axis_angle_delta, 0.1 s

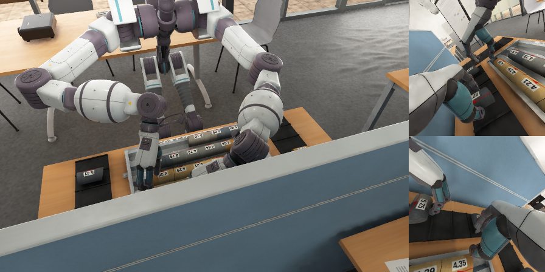R 805 -231 96, 9 -5 -100, 84 -53 10, 49, tips 21 24 153, 29 93 155, 5 93 155. L 902 -81 75, 0 -11 -99, 5 99 -11, 41, tips 21 -27 153, 30 -88 154, 5 -89 154. Base. Camera 1406 -232 873, -67 21 -71, 31 95 -1

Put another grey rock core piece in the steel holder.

right position: 3.1 -2.5 0.1; rotation: -0.04 -0.01 -1.00 20.5; gripper: 4.8; thumb: 0.0 0.0 0.0; index: 0.0 0.0 0.0; middle: 0.0 0.1 0.0
left position: -0.2 0.0 0.3; rotation: -0.15 0.01 0.99 0.2; gripper: 2.6; thumb: 0.2 -2.9 -0.8; index: 0.0 1.9 -0.5; middle: 0.0 1.0 -0.3
base: 0.0 0.0 0.0
